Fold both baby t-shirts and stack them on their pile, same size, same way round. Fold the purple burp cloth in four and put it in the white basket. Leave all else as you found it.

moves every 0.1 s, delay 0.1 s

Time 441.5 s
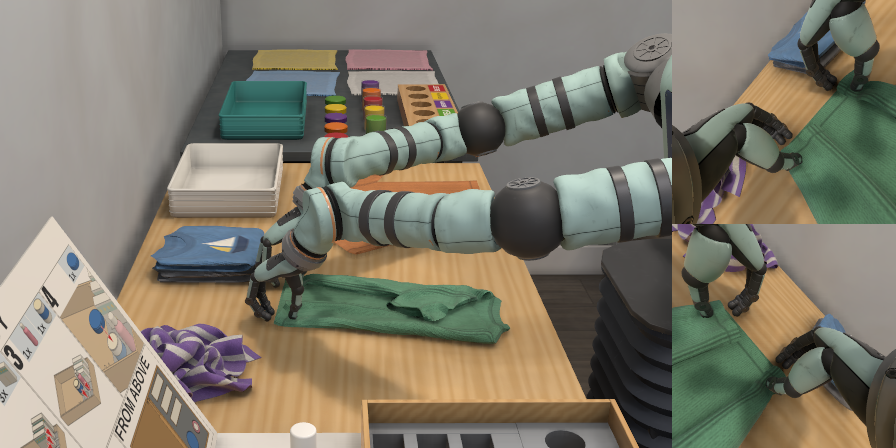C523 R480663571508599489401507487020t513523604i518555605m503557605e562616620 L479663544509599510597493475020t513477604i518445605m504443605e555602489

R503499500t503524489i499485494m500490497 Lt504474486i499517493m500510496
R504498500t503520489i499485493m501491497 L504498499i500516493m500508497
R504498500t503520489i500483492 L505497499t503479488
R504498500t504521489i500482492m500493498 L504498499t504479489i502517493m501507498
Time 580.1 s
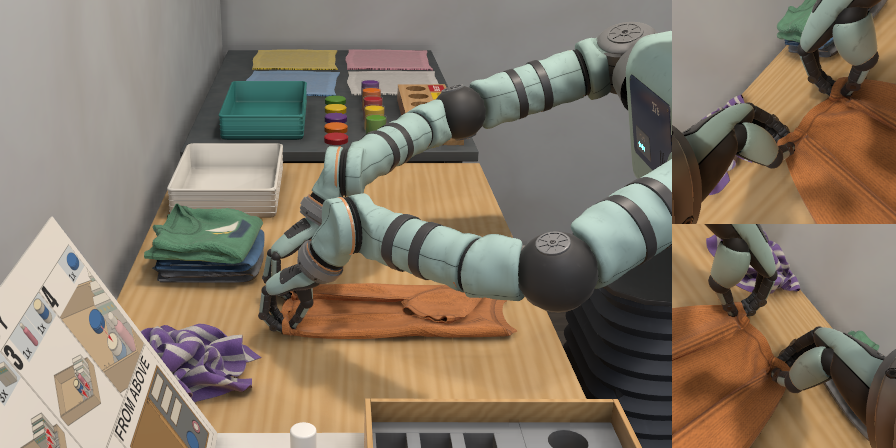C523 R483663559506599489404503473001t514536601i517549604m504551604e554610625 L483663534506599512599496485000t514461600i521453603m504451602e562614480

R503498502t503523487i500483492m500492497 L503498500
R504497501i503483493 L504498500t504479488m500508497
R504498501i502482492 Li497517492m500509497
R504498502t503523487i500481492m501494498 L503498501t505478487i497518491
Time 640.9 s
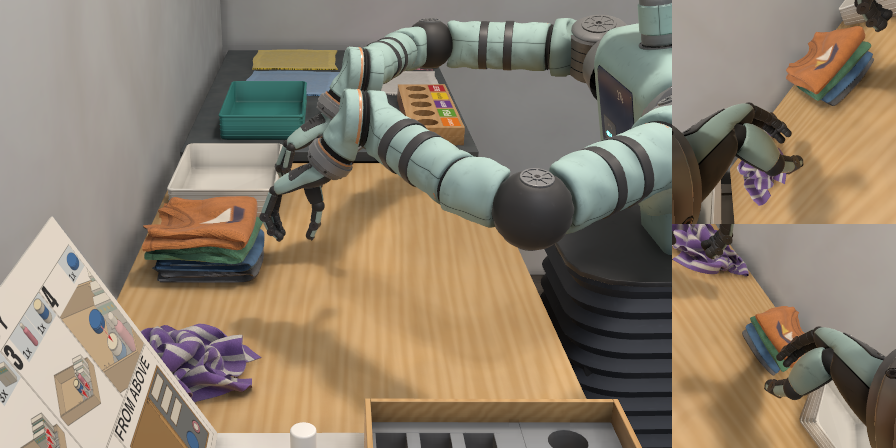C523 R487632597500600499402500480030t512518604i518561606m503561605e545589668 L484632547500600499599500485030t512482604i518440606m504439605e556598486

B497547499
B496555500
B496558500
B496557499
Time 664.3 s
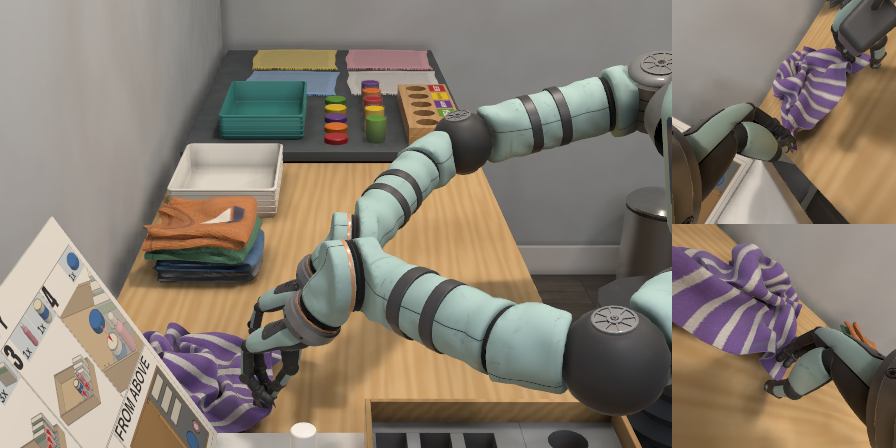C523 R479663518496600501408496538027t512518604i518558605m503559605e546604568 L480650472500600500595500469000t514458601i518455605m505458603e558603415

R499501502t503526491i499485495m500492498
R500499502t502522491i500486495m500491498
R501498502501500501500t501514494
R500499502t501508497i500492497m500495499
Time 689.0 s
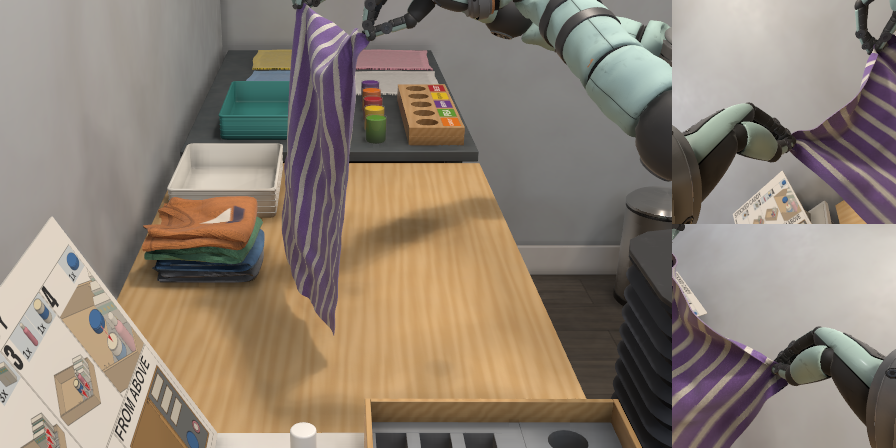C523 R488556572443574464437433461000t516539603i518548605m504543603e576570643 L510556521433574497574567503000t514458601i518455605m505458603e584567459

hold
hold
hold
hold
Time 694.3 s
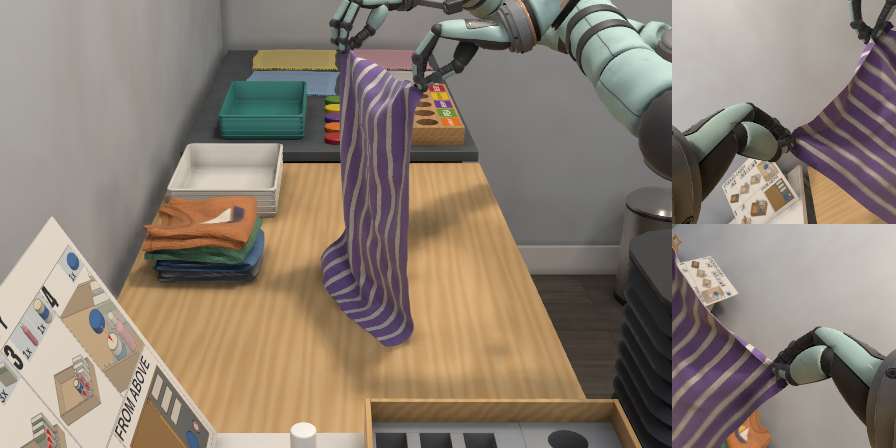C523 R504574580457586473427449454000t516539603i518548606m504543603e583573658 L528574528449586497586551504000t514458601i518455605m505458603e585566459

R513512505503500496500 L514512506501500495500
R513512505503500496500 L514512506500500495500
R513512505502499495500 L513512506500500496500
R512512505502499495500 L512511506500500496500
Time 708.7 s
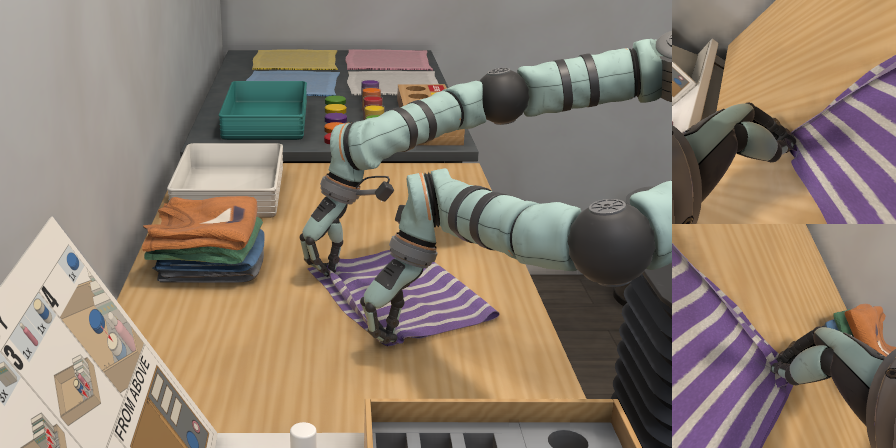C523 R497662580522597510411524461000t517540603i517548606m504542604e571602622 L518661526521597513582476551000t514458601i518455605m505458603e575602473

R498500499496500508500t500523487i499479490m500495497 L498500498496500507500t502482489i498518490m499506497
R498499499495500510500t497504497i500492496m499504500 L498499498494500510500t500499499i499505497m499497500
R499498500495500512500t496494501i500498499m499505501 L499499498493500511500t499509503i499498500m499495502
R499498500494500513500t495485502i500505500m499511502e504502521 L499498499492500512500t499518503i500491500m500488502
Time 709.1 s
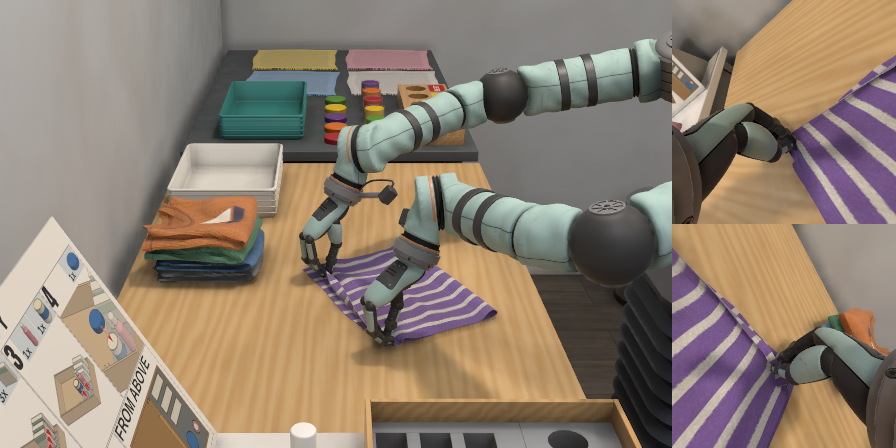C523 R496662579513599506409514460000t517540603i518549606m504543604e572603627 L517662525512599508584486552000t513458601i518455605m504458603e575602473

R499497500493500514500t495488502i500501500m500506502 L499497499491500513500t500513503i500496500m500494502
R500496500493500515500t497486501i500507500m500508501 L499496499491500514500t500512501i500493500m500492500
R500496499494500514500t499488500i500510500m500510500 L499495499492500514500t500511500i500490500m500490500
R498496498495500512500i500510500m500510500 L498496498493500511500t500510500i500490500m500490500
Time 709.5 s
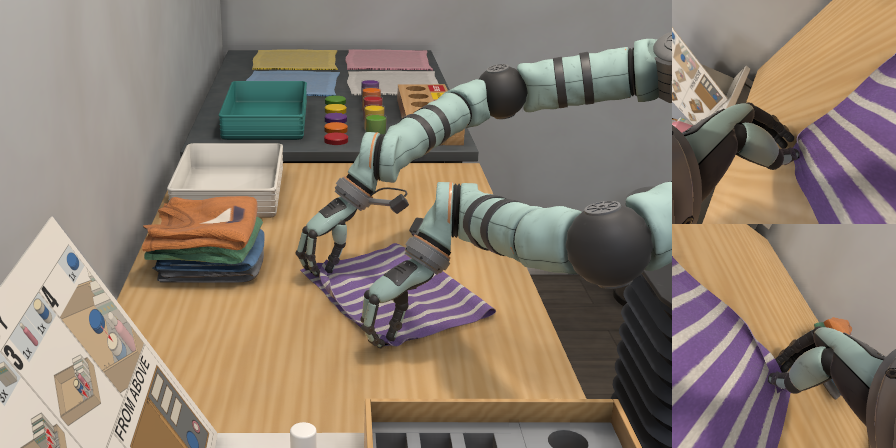C523 R494662579491600496409491460013t512526605i518552605m503552606e574604638 L516661524492600495585509552012t512473604i518449605m504448605e574603474

R496497497496500509500 L496498497495500508500
R495499497497500506500 L494498497497500506500
R494498497 L493498497498500503500
R493498497499500502500 L493498497
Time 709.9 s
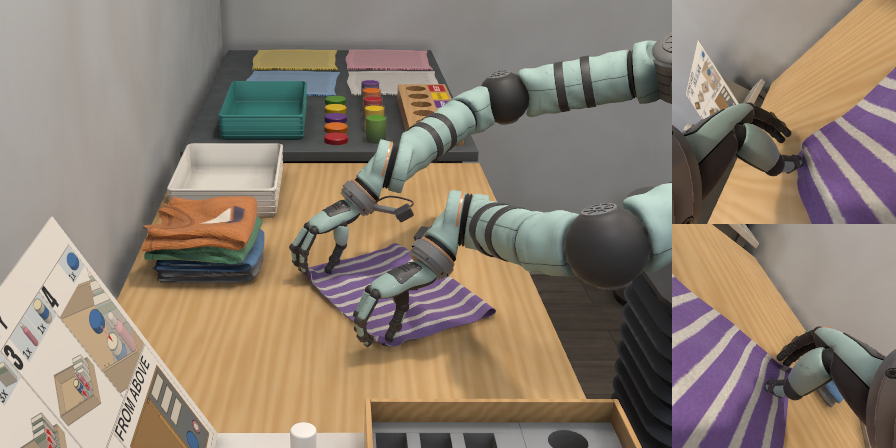C523 R491661577478597490411476461031t512518604i518561605m503562606e575608640 L513661523479597487582525551031t512482604i518439605m504439605e574604476

R494497496500500501500 L494497496
R495494496501500499500 L494494496501500499500
R495490497502500497500t501499500i500501500 L495490497502500497500t500501500i500499500m500499500
R498486498502500495500 L498487498503500496500
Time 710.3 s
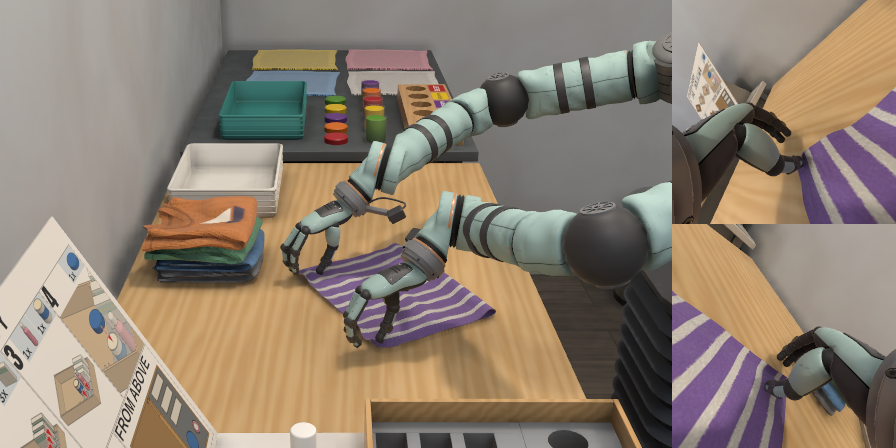C523 R488660576477597490411475461032t512517604i518562605m503562606e574607636 L509660522479597487583525551031t512483604i518439605m504439605e574604476

R501483499502500495500 L500484499503500496500
R502483500502500495500 L501483500503500495500
R501484501502500495500 L501484500503500495500
R501489500 L501490500
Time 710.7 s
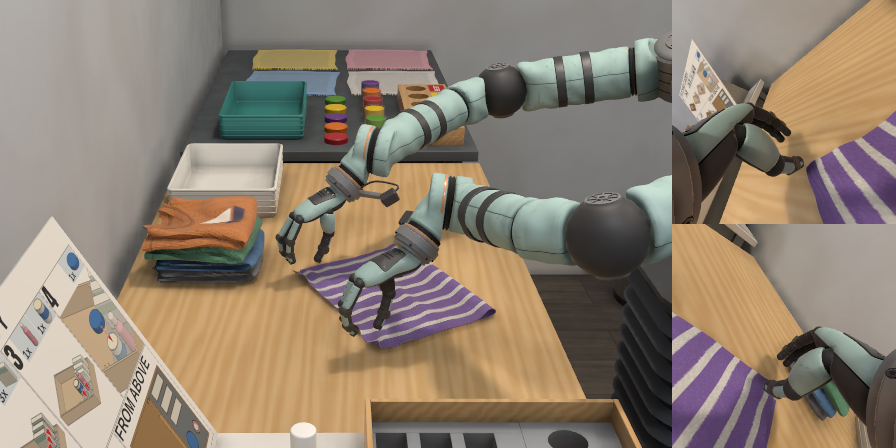C523 R487654576484599493410483460033t513517604i518562605m503562606e572602633 L509654521486599491584517552033t512483604i518438605m504438605e574600474

L501495501
hold
L501498500
R504498501t500497501i500502500m500503500 L501498500500501500500t500503500i500497500m500497500
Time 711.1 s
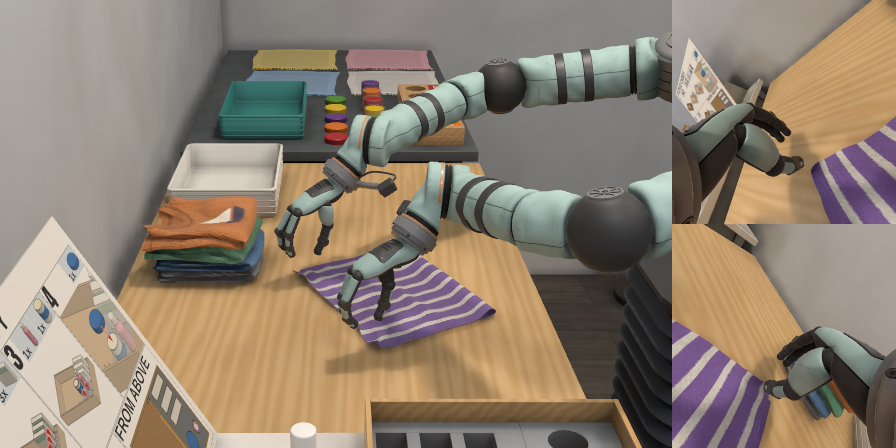C523 R487652575487599494409486460033t513517604i518562605m503562606e572600632 L509652521488599493584514552033t512483604i518438605m504438605e574599474

R510496505501504499500t500492501i500508500m500508500e500494505 L498496503500506499500t500509500i500491500m500492500
R516495509501508498500t500488500i500512500m500512500e501491511 L495494506501512498500t500512500i500488500m500488500
R518493509501509497500 L494493507501515498500
R519493509501509497500 L494494506501516498500
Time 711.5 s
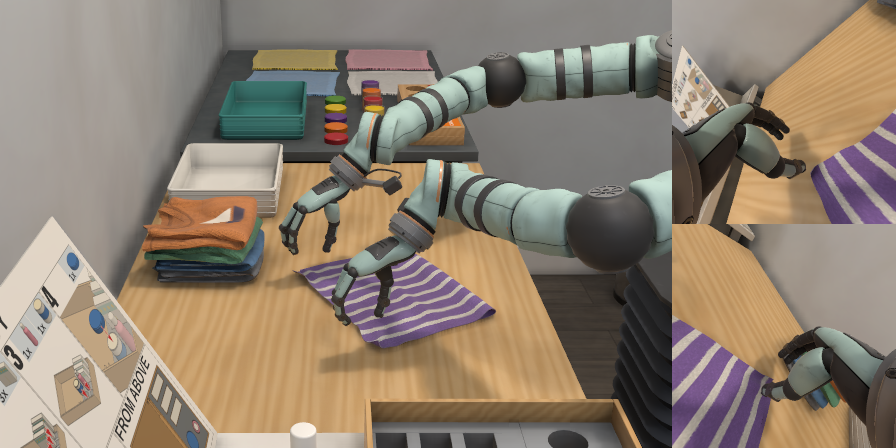C523 R490651577488599496407487465046t513510605i518569606m503569606e572597636 L507651523489599494589512544047t512490604i518430605m504431605e574598473

R519493510501509497500 L493494506501516497500
R519494510501509497500 L494494507501516497500
R519494510501509497500 L494493507501515498500
R519494509500510497500 L494493507501515498500
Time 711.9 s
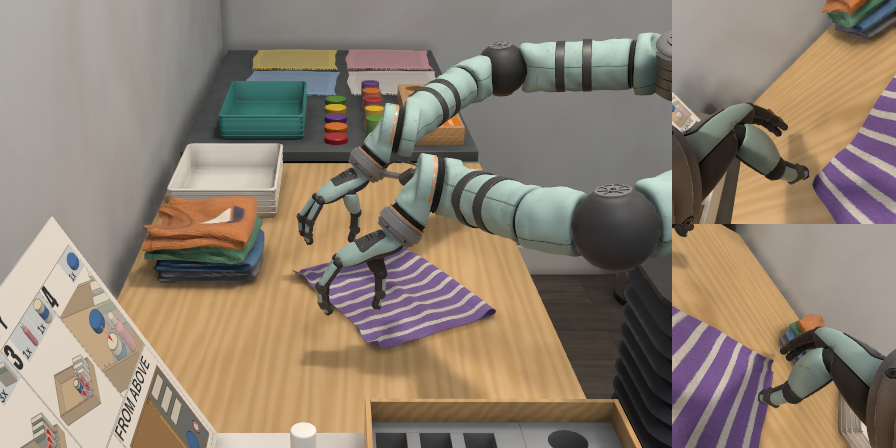C523 R498649582492600498403492479057t513504604i518575606m503574606e574594643 L504649526493600498597508521057t512495604i518426605m504425605e575597471

R518496506500511497500 L496495509501515498500
R517498503500512498500 L499497511500515499500
R517498502500512498500 L500499512500515499500
R517498502500512498500 L500499512500515499500
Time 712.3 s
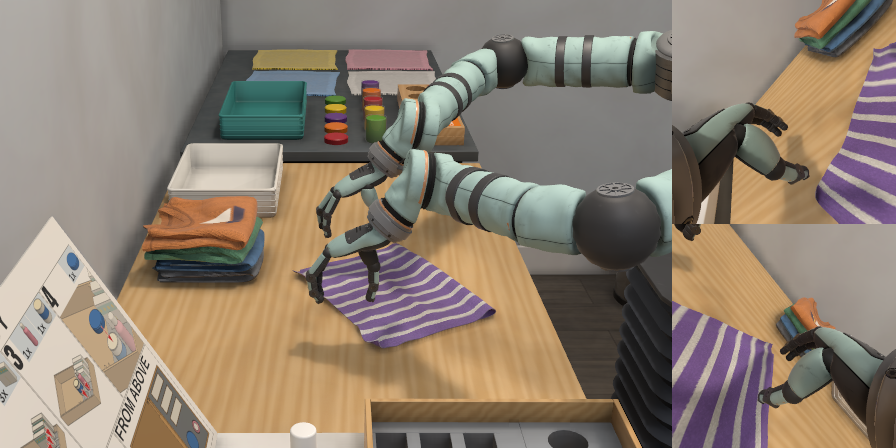C523 R506648584495600499400495495058t513504604i518575606m503574606e575592646 L502648530495600499600505499058t512496604i518426605m504425605e575597471

R517498502500512499500 L501498512500515499500
R517498502500513499500 L501498513500516499500
R517499502500513498500e498494496 L500498513500516499500
R516499501500512498500 L500498512500515499500
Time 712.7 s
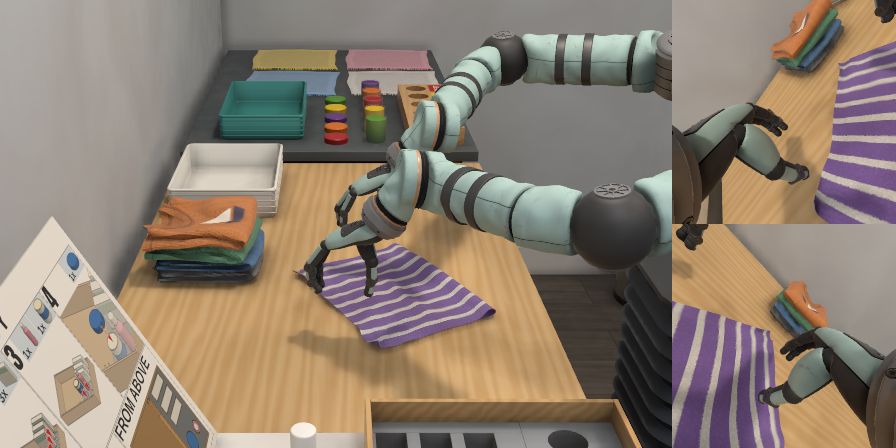C523 R513648585497600500401497514058t513504604i518575606m503574606e575591647 L502648535497600500597503475058t512496604i518426605m504425605e574597473

R516498501500512499500 L500498512500515499500
R517498502500513499500 L500498512500515499500
R517499502500513498500 L500498512500515499500
R517499501500512498500 L501499512500515499500
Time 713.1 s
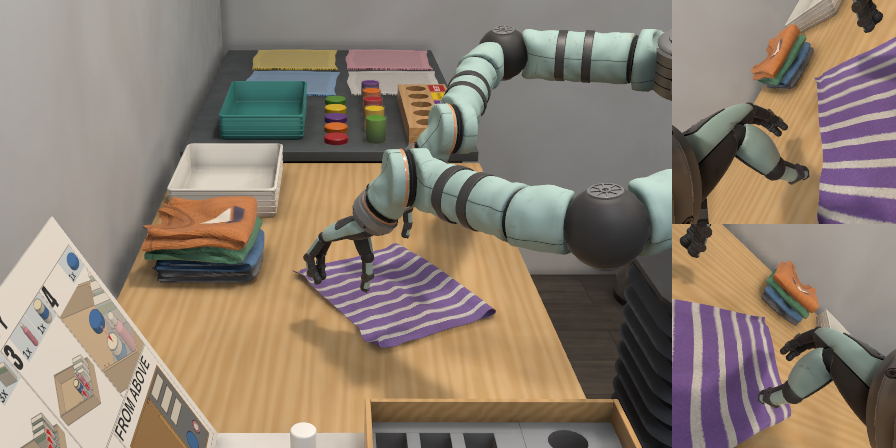C523 R520648586498600500406498533058t513504604i518575606m503574606e575588645 L501648541499600500589501454058t512496604i518426605m504425605e573598476

R516500496501512499500 L502500512500515500500
R514502491501513500500 L504502511500515500500
R513502489501513500500 L505503511501515500500e498505510
R513502489500513500500 L505502511501515501500
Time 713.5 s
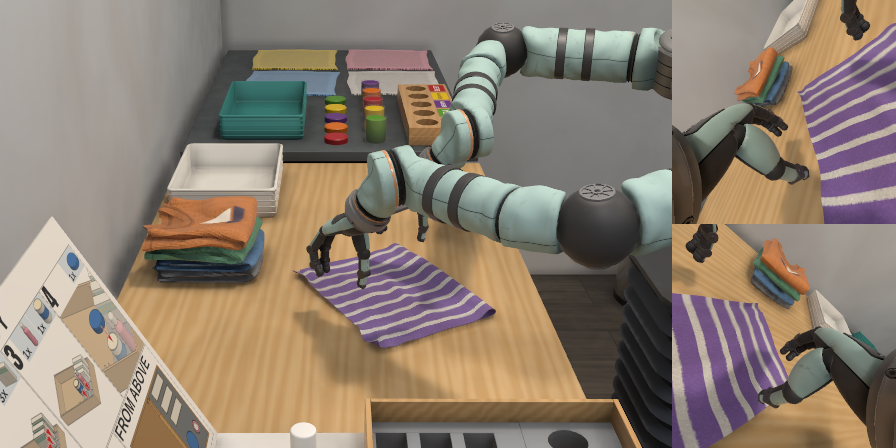C523 R526649585500600500414499550058t513504604i518575606m503574606e573586641 L502648546500600500576500434058t512496604i518426605m504425605e572600480

R513502489500513500500 L505502511500515501500
R513503489500513500500 L505503511500514500500
R514503488500513500500e496492475 L505503511500514500500
R515504487501513500500e498470463 L504502511500515501500
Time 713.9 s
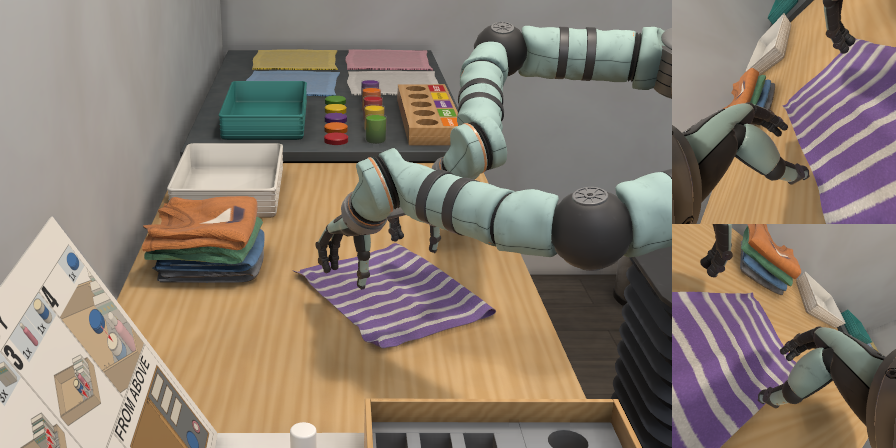C523 R532650580499600500425499566058t513504604i518575606m503574606e571584632 L503650551500600501559501419058t512496604i518426605m504425605e572603484

R515503487501513500500e505443445 L505502511501515501500
R512502490500512500500e512444441 L505503509501514500500
R506505496500508501500e509475461 L503508505500508500500
R501509500e501502485 L502512503
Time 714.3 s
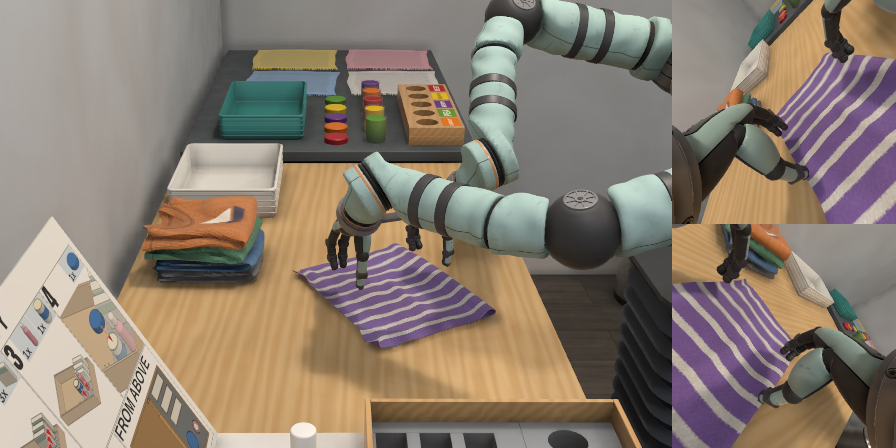C523 R537653574499600501439499580058t513504604i518575606m503574606e573565611 L505652556500600502539502408058t512496604i518426605m504425605e571605490

R500508502e498508496 L501508502
L501502501
hold
hold
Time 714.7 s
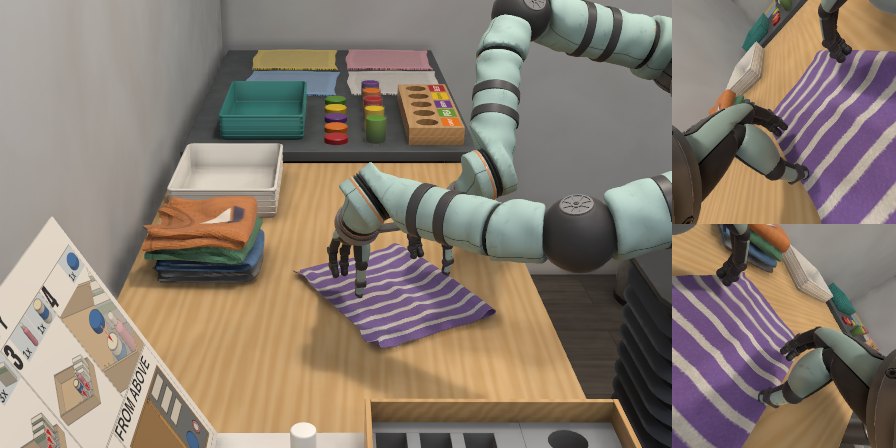C523 R537656574499600501442498581058t513504604i518575606m503574606e573565607 L505656556500600501538501407058t512496604i518426605m504425605e571607491

hold
hold
R500503500 L502503501
R500508500 L503507501
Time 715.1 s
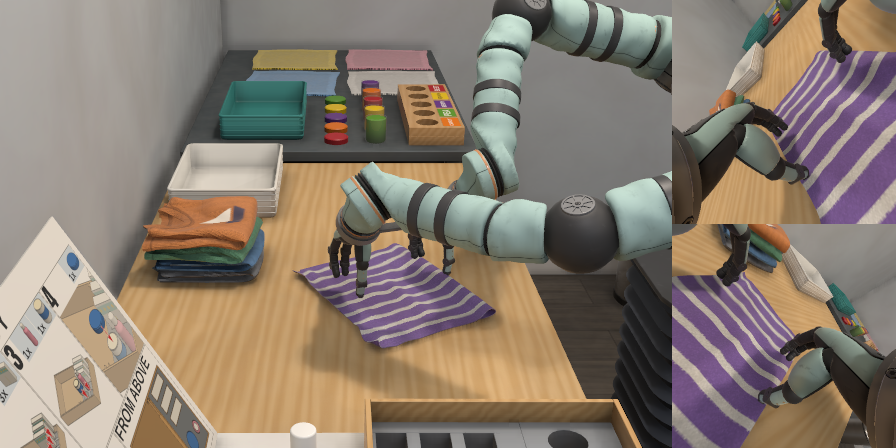C523 R537656574499600501441498581058t513504604i518575606m503574606e573565607 L505656556500600501538501407058t512496604i518426605m504425605e571607491

R501509500 L503509501
R500508500 L503508501
R500507500 L503506501
R501506500e500505494 L502505501
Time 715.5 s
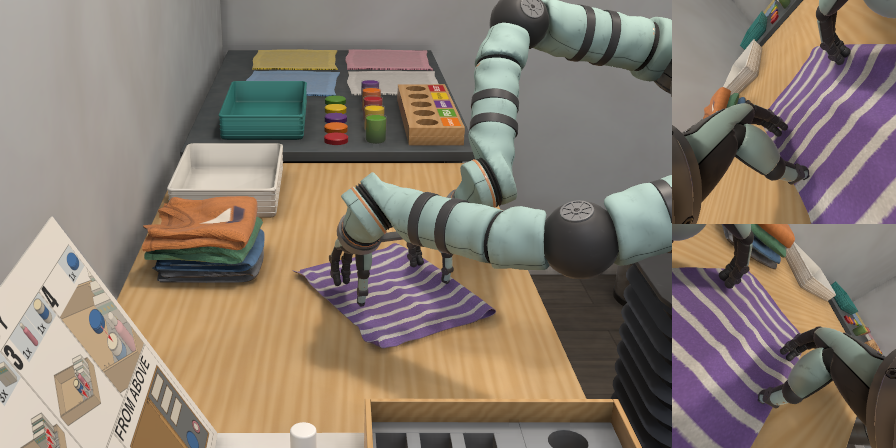C523 R537660574499600501441498581058t513504604i518575606m503574606e573568606 L505660557500600501538501407058t512496604i518426605m504425605e572610492

R501505500 L502505500
R501504501 L502505500
R501503501
Lt501500500
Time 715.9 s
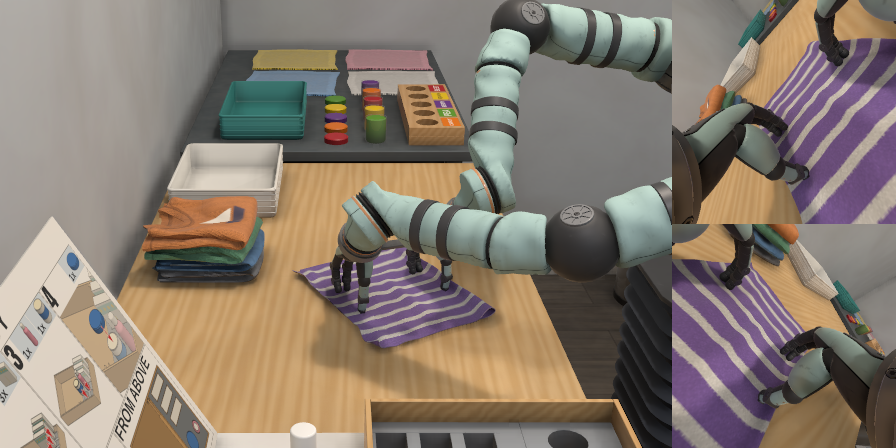C523 R537663574499600501441498581058t513504604i518575606m503574606e573569604 L506663557500600502538502407058t512496604i518426605m504425605e572611493

hold
Rm500500499 L501500500
hold
Rt499500500m500501500
Rt500502500i500498500m500499500 Lt501498500i500502500m500502500
Rt500508500i500497500m500498500 Lt501494500i500504500
Rt501517499i500491500m500495500 Lt501487500i500508500m500504500
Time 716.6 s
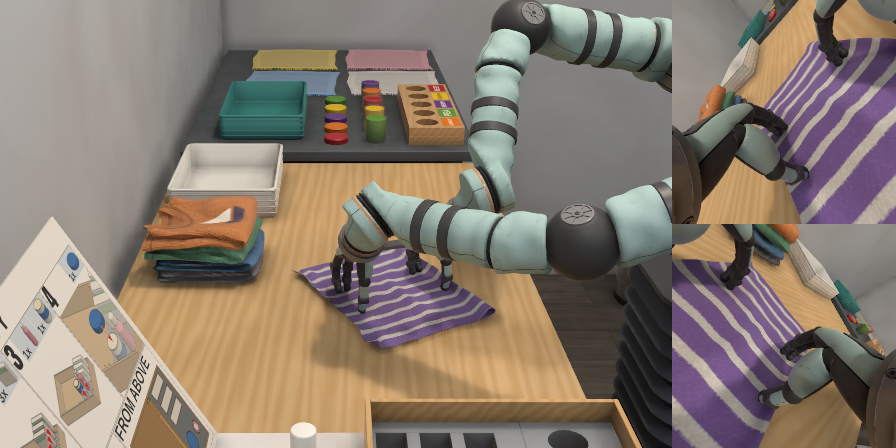C523 R537663574499600501441499581058t513504604i518575605m503574605e572569605 L506663557500600501538501407058t512496604i518426605m503426605e572611493

Rt501529496i500483499m500490499 Lt502476498i499514499m500508499
R501501501t503538491i499477496m500486498 Lt503467493i499520497m500512498
Rt502528492i499480496m500486498 Li499517497m500512498
Rt501513496i500488497 L501499500501501501500t501486496i500510498m500509499
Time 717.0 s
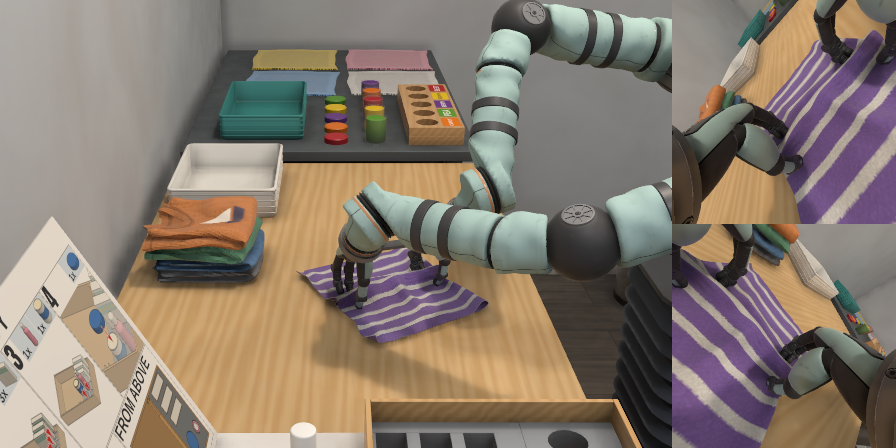C523 R537663574499600501441498581021t514529602i517560605m503565604e573569605 L506663557500600501538501407026t513476603i517440604m504433604e572611493

Rt499497502i500499500m500498501 Lt500502501i501500500m500503500
Rt498486505i500505502m500503502 Lt499514505i501493502m500499502
Rt498476506i500512502m500507502 Lt498521505i500488503m500495502
R501499500501500500500t499483504i501508502m500503502 Lt498516504i500492502m500498502
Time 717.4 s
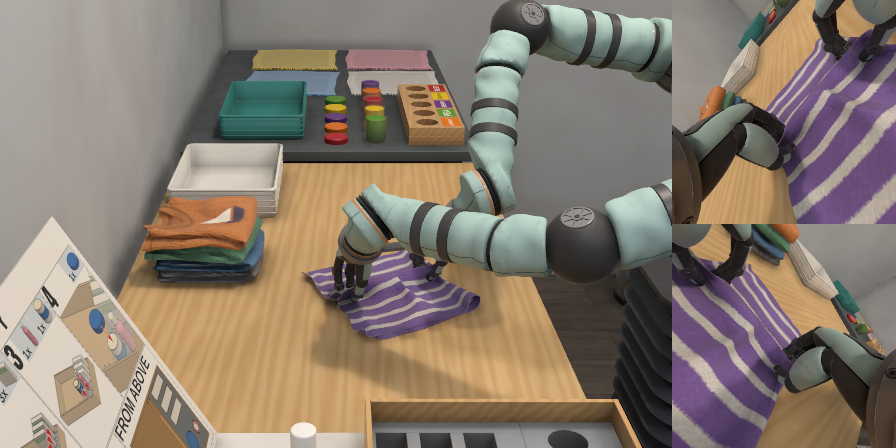C523 R537663574499600502441498581007t514535600i517553603m503557604e573569604 L506663557499600502537502407011t514467601i518446603m504440604e572612492

Rt499487502i501509501m500504501e501500496 L501499501t499511502i500494501m500498501
Rt499493501i501503501m500500501 Lt500505501i500500501m500502501
Rt499494502i500501501 Lt500504500i500501500
Rt500498501i500498500m500498500 Lt500500501i500503500m500503500
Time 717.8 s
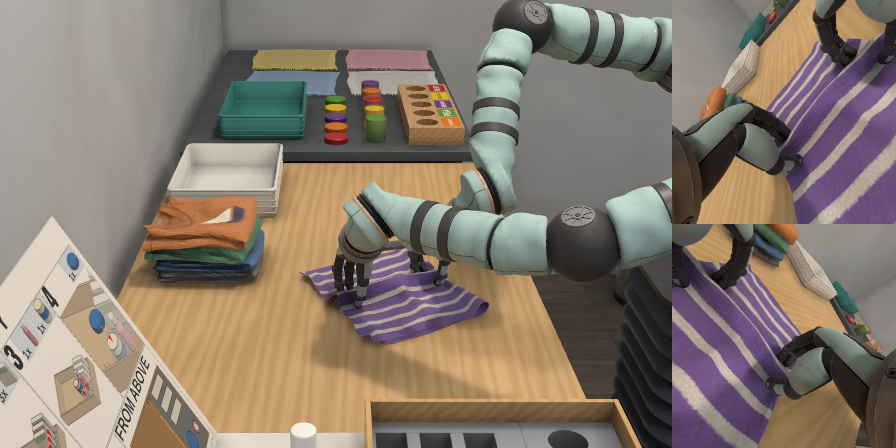C523 R537663574499600502441497581029t513520604i518563605m503562605e573569603 L506663557499600502537502407030t513481604i518438606m504438605e572611492

Rt500504499i500496499 L501500499501500500500t500495500i500504499m500502499
R501501500501500501500t501517496i499488497m500494498 Lt501484496i500510497m500505498
Rt503528490i499482495m500490497 Lt503472490i499518495m500509497
R501500501t504531486i499480493m500488496e501500495 L501500501t504468485i499521492m500512496
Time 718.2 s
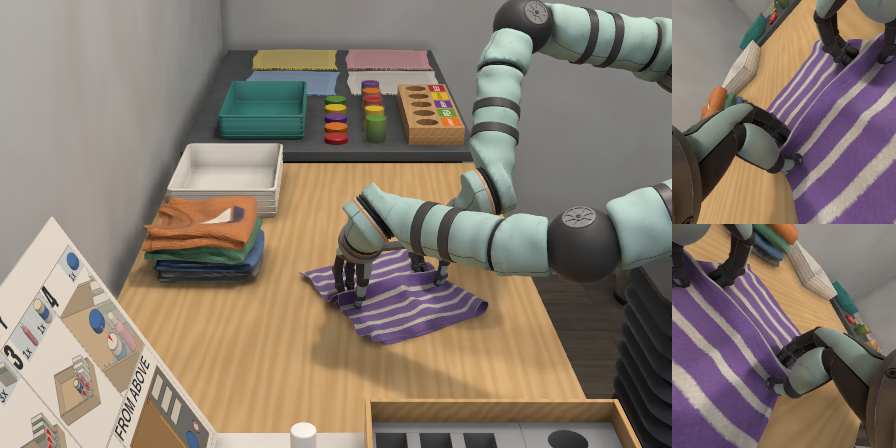C523 R537663574498600503441497581021t513524603i518558605m503559605e573569603 L506663556499600503537503407022t513477604i518443605m504441605e572612492

Rt503522489i500485494m500490497e501500495 Lt503477489m500510497
Rm500493498 L503497500501500501500i500515494m500507498
R502498500501500501500t502519490i499484494m501493498 Lt503480490i501517494m500506499
Rt502520489m501492497e501501494 Lt503480489i500518493m500506498
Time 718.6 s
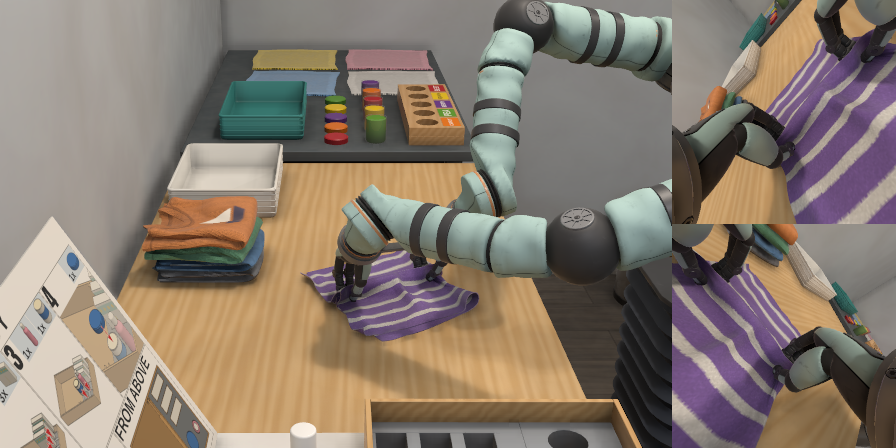C523 R537663574498600503441496581000t515538600i518550603m503551603e574568602 L506663557498600504537504407000t514462600i516450603m503451602e573612492

R500499500501500501500t502521489i499482493m501491497 L501499501501499500500t502478488i498519492m500508498
Rt503522488i501481492m500491497e502499494 L501499500502499501500i496519491m501509497
R501499501501500501500m500490496 L501498500502500501500t503477487i499521491
R501499501502500501500t502523487i497481491m500489496e503499491 Lt503476486m501508496
